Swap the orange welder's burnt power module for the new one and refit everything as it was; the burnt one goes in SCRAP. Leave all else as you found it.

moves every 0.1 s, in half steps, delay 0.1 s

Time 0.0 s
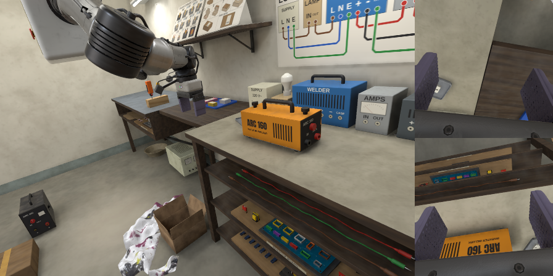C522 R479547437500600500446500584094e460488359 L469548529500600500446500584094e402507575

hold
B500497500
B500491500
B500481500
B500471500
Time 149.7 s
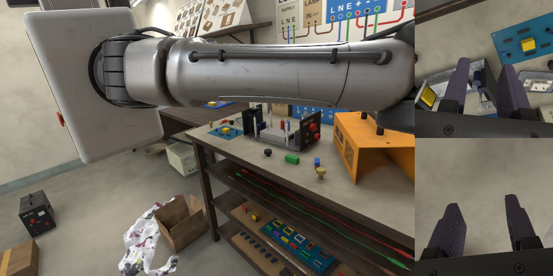C522 R625583317500600500430500429046e550512295 L499543470500600500491500600032e441512525

R471484531500504500500 L527524540500468500500
R450474554500508500500 L543540565500448500500
R436466572500510500500 L556552583500434500500
R429460582500510500500 L561556594500424500500
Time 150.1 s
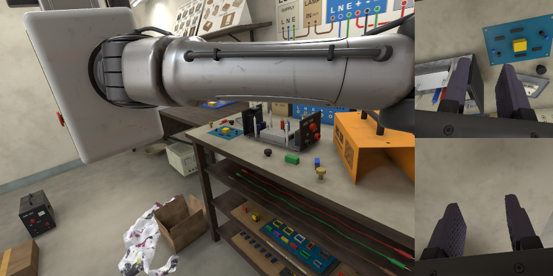C522 R617579326500600500427500432038e547509289 L506549480500600500464500593040e439516526

R424458583501510502500 L565558596502422499500
R423458584501512502500 L567558597502422499500
R424458583500512503500e502482499 L565560596502422499500
R424460586498512501500 L565558596502420499500e533516481
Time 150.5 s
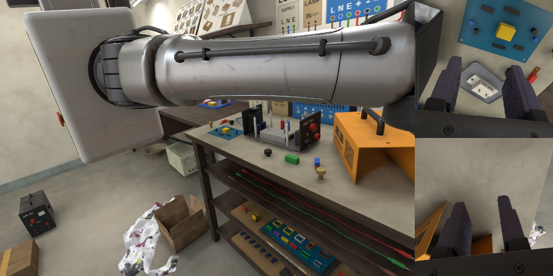C522 R601570343501600500422501438032e545506286 L519562500499600500420500560048e442522523

R422462587500512500500 L567558597502420499500e541514475
R419472589501512502500 L567556597502422499500e555514467
R419482589501512502500 L562558591502428499500e560516461
R421494588501512502500 L550544572500440497500
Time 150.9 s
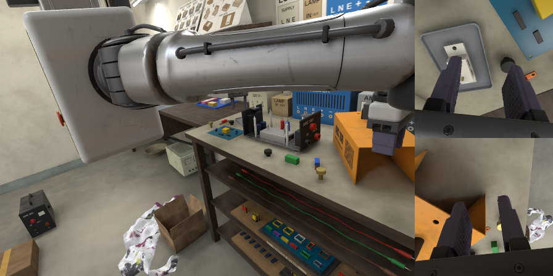C522 R585563361501600500417501445032e548504290 L533574520499600500400499507048e453525517

R424510586501510502500 L537530550502456499500
R434546573500508503500 L519514526502478499500
R448572558500508503500
R463574537 L501500502
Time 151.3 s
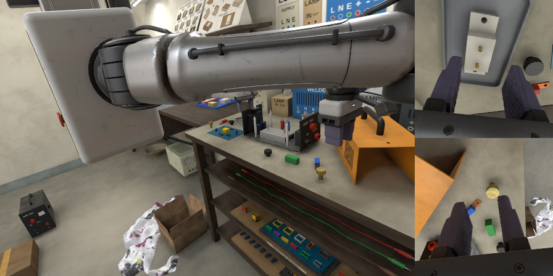C522 R570568378500600500413500451032e554508301 L539580530499600500402499480048e460525512

R478554524500502500500 L502500499
R491526512
R498508504
hold
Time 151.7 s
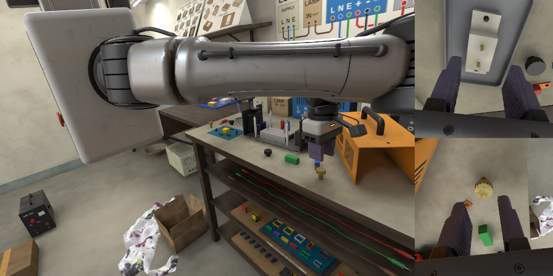C522 R566578382500600499412500453032e555511304 L539580530500600500402500481048e460525512

R499500498
hold
hold
R502498499
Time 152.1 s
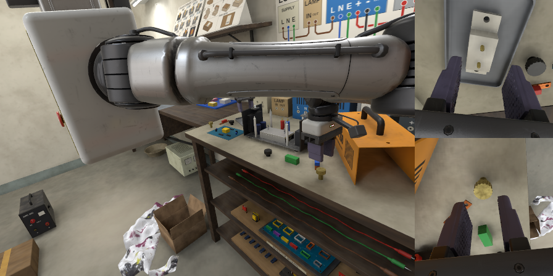C522 R566578382500600500412500453032e555511304 L539580530500600500402500481048e460525512

hold
R503500500
hold
R500500500
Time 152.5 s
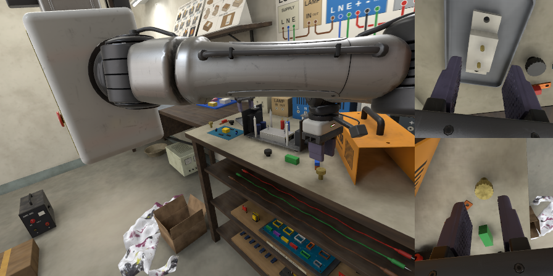C522 R566578382500600500412500453032e555511304 L539580530500600500402500481048e460525512

hold
R499508498 L503510500
R500524500 L506526501
R500538500502502499500 L504536499
R500544500 L503536500
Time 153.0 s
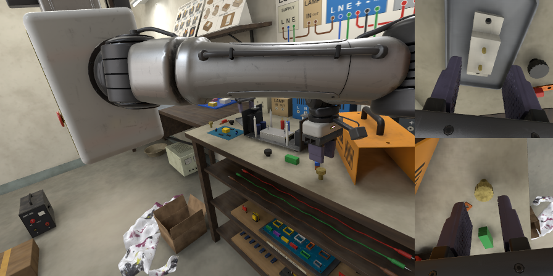C522 R566581382500600500412500453032e555513304 L540583530500600500402500481048e461527510

R497542500 L501534502
R500534500 L502532499
R500522500500500500468 L500524500500500500460
L500512500500500500460
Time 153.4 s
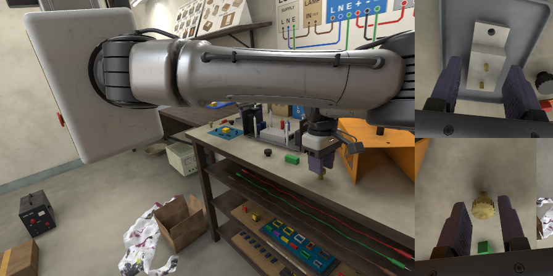C522 R566589382500600500412500453032e555516305 L540590530500600500402500481048e463530508

L500502500500500500460
L500500500500500500460
L500500500500500500466
hold
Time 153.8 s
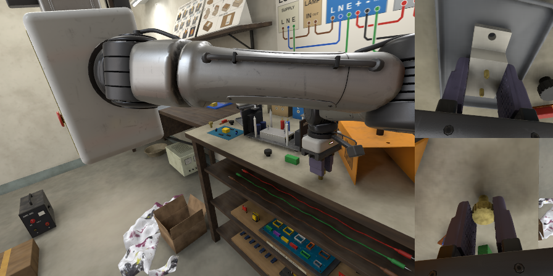C522 R566590382500600500412500453022e555516306 L540591530500600500402500481033e463530508

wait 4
L500486500
L500468497500502500500
L505442486500516500500
L509422468500534500500e489466518
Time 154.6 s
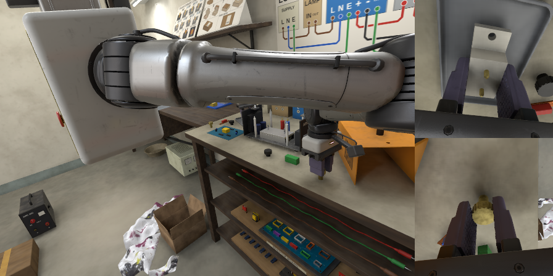C522 R566590382500600500412500453022e555516305 L540587529500600500402500482033e462528509

L516410441500562500500e495456516
L519412421500586500500e504458509
L523414409500598500500e514462499
L523414406498600501500e521458492
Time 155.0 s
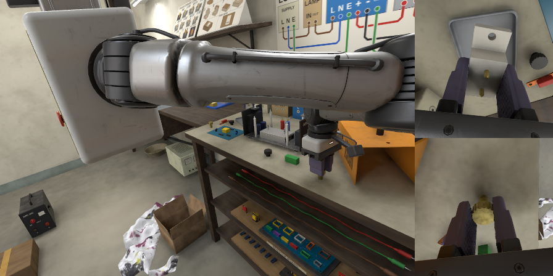C522 R566590382500600500412500453022e555516306 L543569516500600501405500532033e462520512

L524428408498600501500
L523446409500600500500
L523466406500600500500
L521480407500598500500
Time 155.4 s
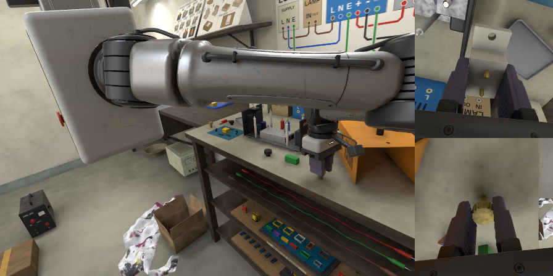C522 R566590382500600500412500453022e555516306 L548555496500600500451500587033e468514508

L523494409500598500500
L524504411500600500500e536494464
L524524411500598500500e535504460
L521542410500596500500e538514454
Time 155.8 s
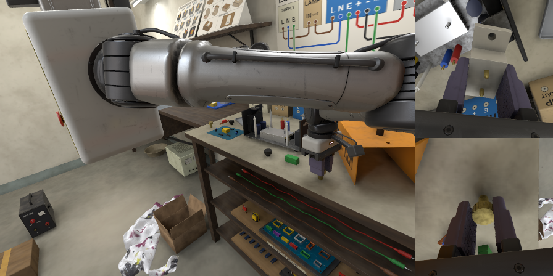C522 R566590382500600500412500453022e555516306 L553555477500600500521500598033e476514500

L520564413500596500500e534524452
L518574420500592500500
L513568446500560500500
L507552475500524500500
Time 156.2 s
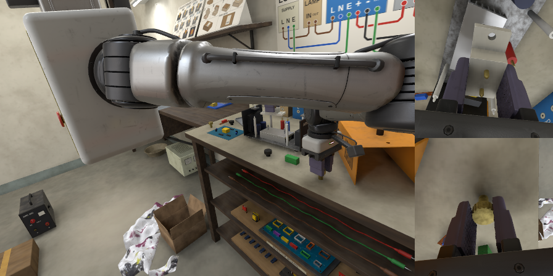C522 R566590382500600500412500453022e555516306 L557568459500600500577500563033e482520490

L502530496
L501512502
L501502502500500500500
hold
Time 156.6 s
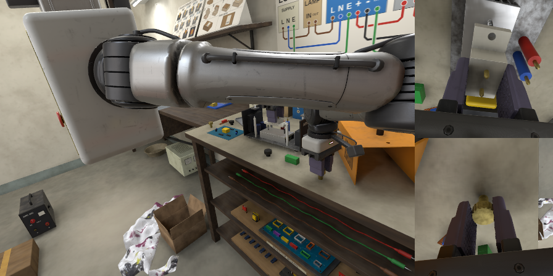C522 R566590382500600500412500453022e555516306 L557574458500600500580500560033e482522489

hold
hold
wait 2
L500502500
L499506498
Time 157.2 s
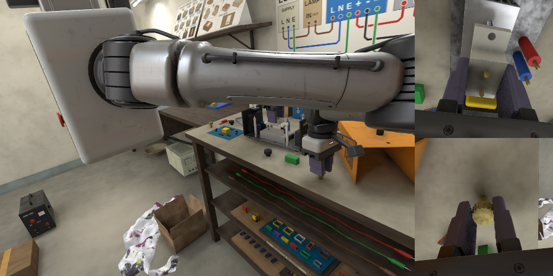C522 R566590382500600500412500453022e555516305 L557574458500600500580500559033e482522489

L499510498500502500500
L500510500
L501510502
L500510500
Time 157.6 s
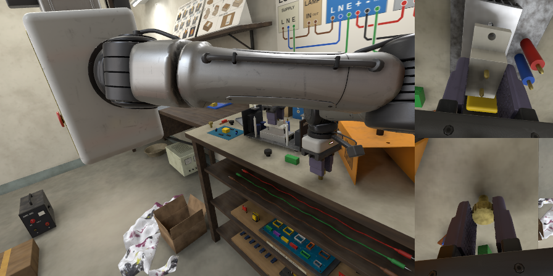C522 R566590382500600500412500453022e555516305 L557577458500600500581500559033e482523489

L500510500
L500510500
L500510500
L500510500
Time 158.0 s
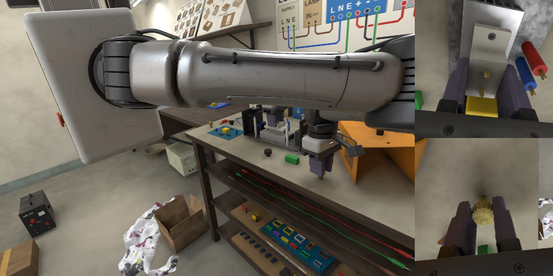C522 R566590382500600500412500453022e555516305 L557579458500600500581500559033e482525488

L500510500
L500508500
L500508500
L503510500
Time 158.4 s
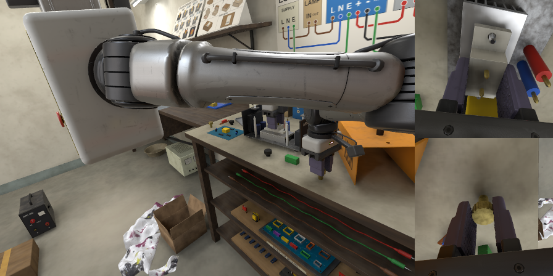C522 R566590382500600500412500453022e555516306 L557581458500600500581500559033e482526488

L502508499
hold
hold
L500502500500500500515
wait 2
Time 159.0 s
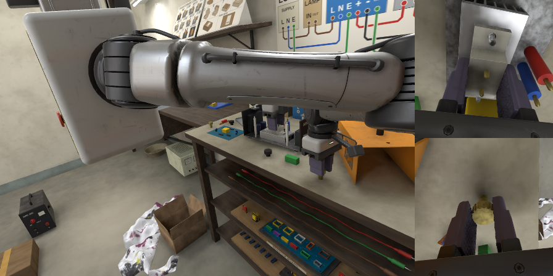C522 R566590382500600500412500453022e555516306 L557582458500600500581500559033e482526487

hold
hold
hold
R500498500 L500498500
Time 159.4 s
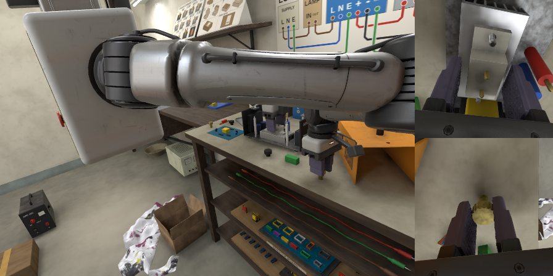C522 R566590382500600500412500453022e555516306 L557582458500600500581500559048e482526487

R500486500 L500488500
R501470502500496500500 L500474500
R500446517500484500500 L501464502
R499428536500468500500 L498458504500498500484
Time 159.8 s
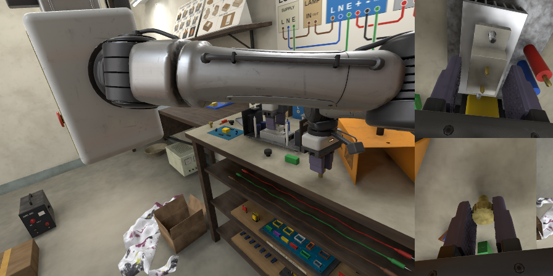C522 R566585382500600500413500451022e556514305 L557579458500600500581500559048e482524488

R499422566500444500500 L486446515500494500500
R496424590500422500500e528468576 L471432531500488500500e477462547
R496426602500410500500e529464590 L451428558500478500500
R497426604500408500500e524464594 L434438576498470501500
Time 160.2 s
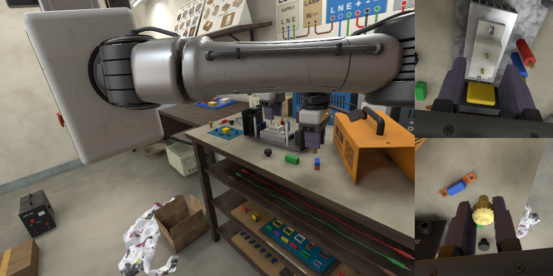C522 R565569397500600500443500418022e561507319 L553566462501600500577499564032e477517498

R495432598500410500500 L423456584498466501500
R494440596500410500500 L417472586498466501500
R495464598500410500500 L415496590500464500500
R496490602500412500500 L416518592500464500500
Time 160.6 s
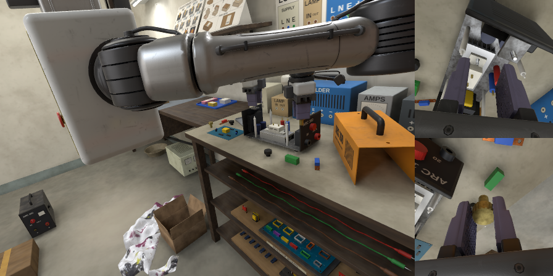C522 R565557415500600500498500400022e563503334 L539558477501600500562500579032e465516511

R495516601500410500500e495506601 L417532590500464503500e404510555
R495532598502406499500e489512600 L416538589500464503500e404510548
R497548594502408499500e484522596 L418538588500464500500e402510542
R497560587502418499500 L418540588500464500500
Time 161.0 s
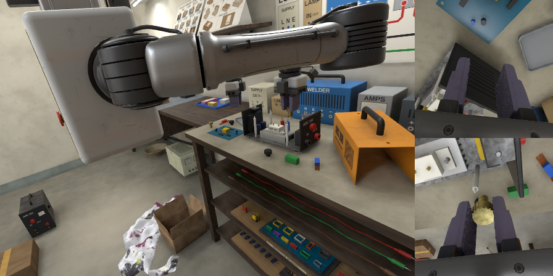C522 R564559439500600500567500425022e561505361 L519565499500600500536500593032e439519525

R497560557502448499500 L418538588500464500500
R501552524 L419538589500466500500
R502532503 L421536585500466500500
R502514499499500498500 L426534579500468500500
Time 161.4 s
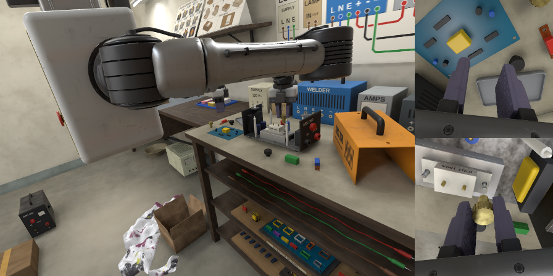C522 R563570450500600500586500449022e559510369 L504572515501600500513500599032e424520529

R502504499 L440528567500474500500
R500500500500500500500 L457520546501482502500
R502500499 L479510523500490500500
hold
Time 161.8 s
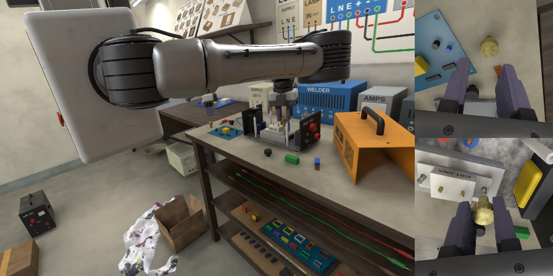C522 R563571450500600500586500450022e559511369 L490578530500600500493500600032e409521531

L500500500
hold
hold
hold
R500502500
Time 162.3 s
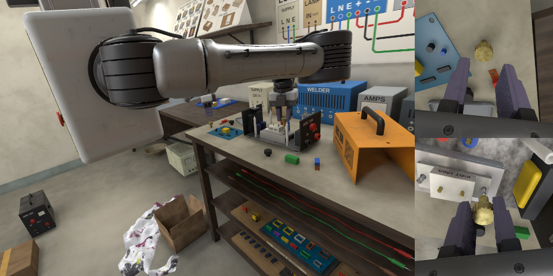C522 R563572450500600500586500449022e559512369 L490578530501600500493500600032e409521531

R500506500
R500508500
R500508500
R500510500
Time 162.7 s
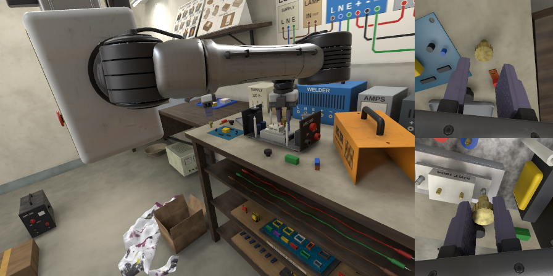C522 R563573450500600500586500449022e559512369 L490578530501600500493500600032e409521531

R500510500
R500510500
R500510500
R500510500
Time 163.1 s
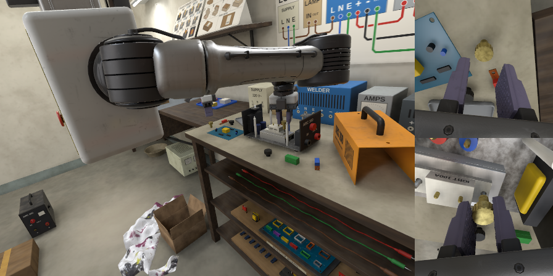C522 R563575450500600500586500449022e558514369 L490578530501600500493500600032e409521531

R500510500
R500508500
hold
hold
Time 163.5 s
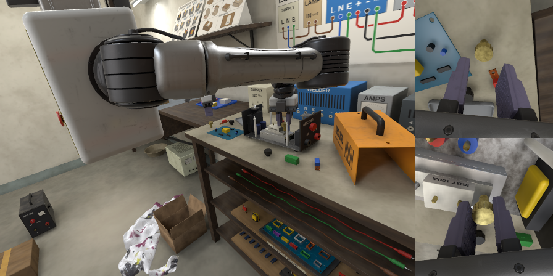C522 R563577450500600500586500450022e558514369 L490578530501600500493500600032e409521531

R500500500500548500500
R500500500500596500500e500500500
R500500500500616500500 Le501492502
R500500500500618500500
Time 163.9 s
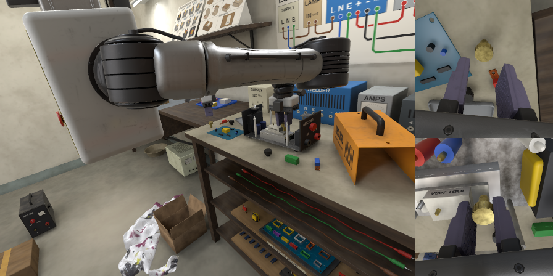C522 R563577450500600500547500412022e558515370 L490578530500600500493500600032e409521531

R502500499500618500500
R502500499500618500500e500504500
R502500499500618500500
R502500499500618500500
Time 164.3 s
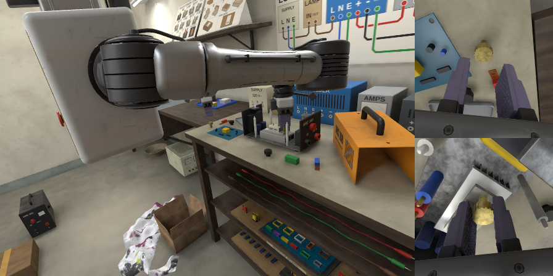C522 R563577450500600500464500407022e558516369 L490578530500600500493500600032e409520531

R502500499500618500500e499504496
R502500499500620500500
R500500500500618500500
R500500500502618499500e500506500
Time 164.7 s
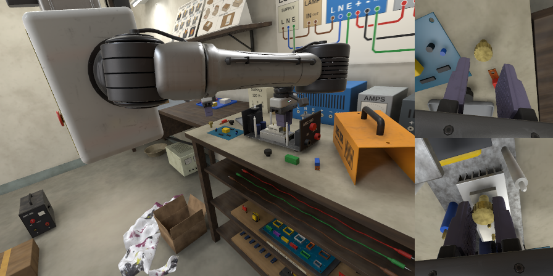C522 R563577450500600500406500467022e558518369 L490578530501600500493500600032e409520531

R502500499502618499500
R502500499500618500500
R502500499500618500500e499508498
R499500498500618500500
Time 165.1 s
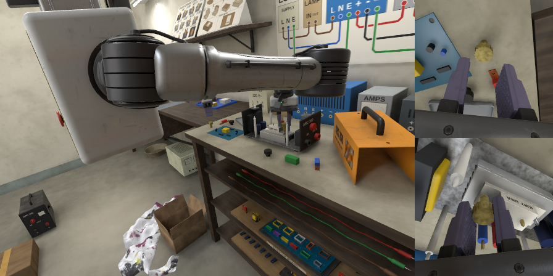C522 R563577450500600500413500550022e558519369 L490578530500600500493500600032e409520531

R500500500500618500500
R500500500500618500500e499506498
R500500500500618500500
R500500500500618500500
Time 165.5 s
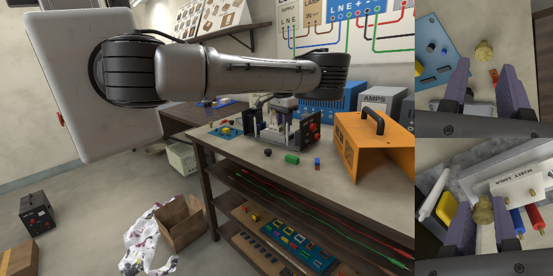C522 R563577450500600500481500598022e557521369 L490578530500600500493500600032e409520531

R500500500500618500500e499508498
R500500500500618500500
R500500500500618500500
R500500500500610500510
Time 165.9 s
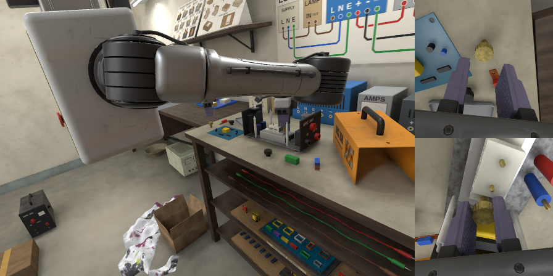C522 R563577450500600500562500578022e557523368 L490578530500600500493500600032e409520531

R500500500500570500500e499502498
R500500500500528500500
hold
hold
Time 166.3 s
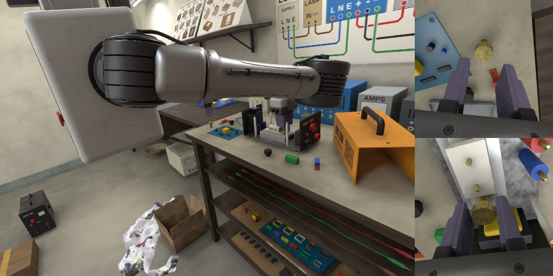C522 R563577450500600500584500554032e557524368 L490578530501600500493500600032e409520531

hold
R500500500500490500500
R500500500500452500500
R500500500500408500500
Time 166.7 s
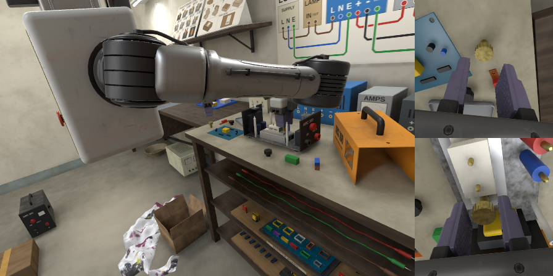C522 R563577450500600500575500566032e557524368 L490578530501600500493500600032e409520531

R500500500500386500500
R500500500500384500500e504482502
R500500500500382500500
R502498499500382500500
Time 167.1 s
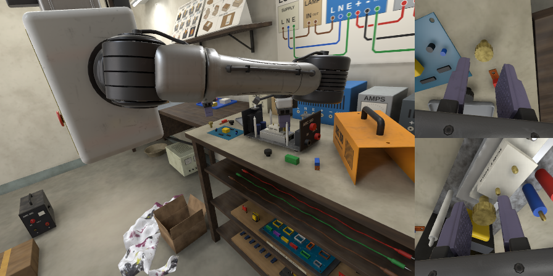C522 R563577450500600500501500600032e557521369 L490578530501600500493500600032e409520531

R499500498500382500500
R500500500500382500500
R500500500500382500500e502488503
R500500500500380500500
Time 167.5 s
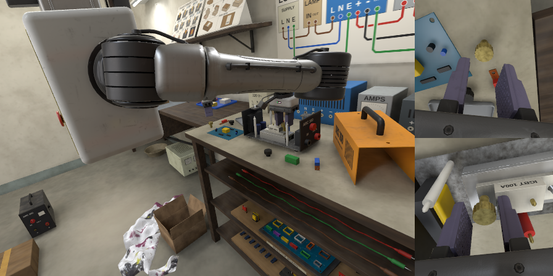C522 R563577450500600500425500566032e558520369 L490578530500600500493500600032e409520531

R500500500500380500500
R500500500500382500500e501490502
R500500500499382498500
R500500500499382498500
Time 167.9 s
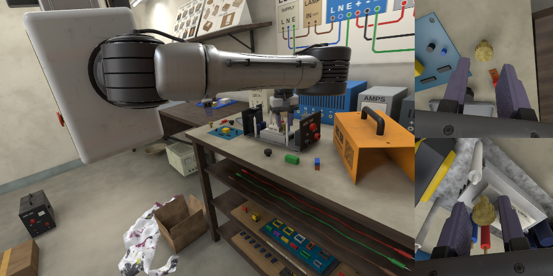C522 R563577449500600500401500485032e558518369 L490578530501600500493500600032e409520531

R500500500500382500500
R500500500500382500500e501490502
R500500500500382500500
R501498502500382500500
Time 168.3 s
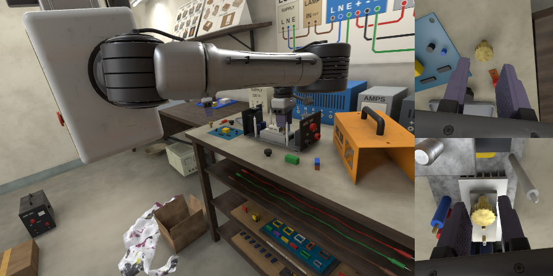C522 R563577450500600500447500415032e558516369 L490578530501600500493500600032e409520531

R500500500500382500500e501492502
R500500500500382500500
R500500500500382500500
R500500500500382500500
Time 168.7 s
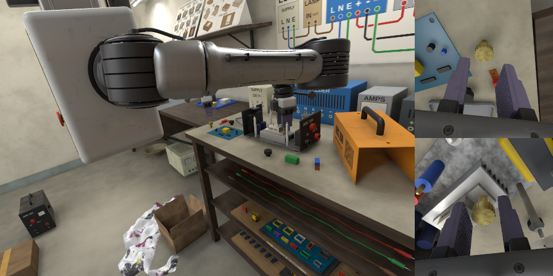C522 R563577450500600500530500405032e558515369 L490578530500600500493500600032e409520531

R500500500500382500500e501492502
R500500500500390500468
R500498500500430500500
R500500500500472500500
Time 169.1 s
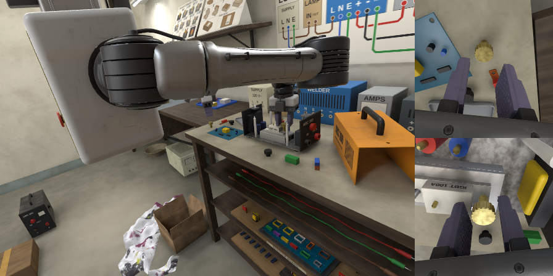C522 R563577450500600500584500446032e558514370 L490578530501600500493500600032e409520531

hold
hold
hold
R500500500500508500500
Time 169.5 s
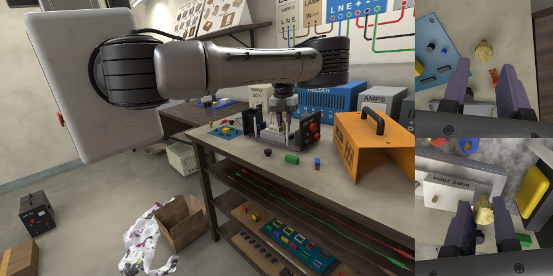C522 R563577450500600500587500451022e558514370 L490578530501600500493500600032e409520531

R500500500500548500500
R500500500500592500500e500500500
R502500499500614500500
R500500500500618500500
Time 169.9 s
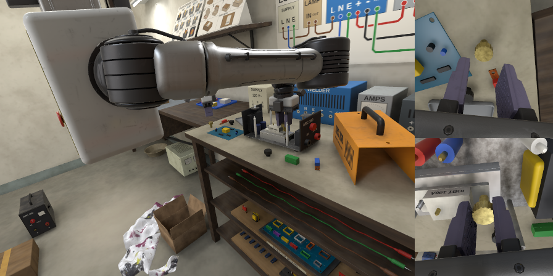C522 R563577450500600500549500413022e558515370 L490578530501600500493500600032e409520531

R500500500500620500500e499504496
R500500500500620500500
R500500500500618500500
R500500500500618500500e500502500
